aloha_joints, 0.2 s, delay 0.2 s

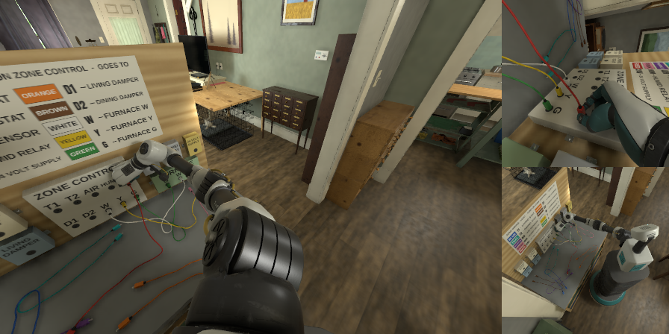R joints 33 50 48 -96 58 62, 582 -544 1047, 59 -36 -73, 51 86 -1, 0, tips 17 36 124, 16 58 125, 7 45 63, -10 43 56, -22 42 51. Torso joints 440. Base. Head -83 39. Camera -1 -90 1554, 9 -77 -63, -99 -12 0
[0.581, 0.865, 0.833, -1.675, 1.021, 1.086, 0.00, 0.017, 0.036, 0.124, 0.016, 0.058, 0.125, 0.007, 0.045, 0.063, -0.010, 0.043, 0.056, -0.022, 0.042, 0.051, 0.440, 0.000, 0.000, 0.000, -1.451, 0.682]

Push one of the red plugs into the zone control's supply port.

[0.621, 0.850, 0.777, -1.687, 1.018, 1.049, 0.00, 0.015, 0.058, 0.115, 0.021, 0.035, 0.115, 0.006, 0.045, 0.063, -0.010, 0.044, 0.055, -0.021, 0.041, 0.052, 0.440, 0.000, 0.000, 0.000, -1.449, 0.682]
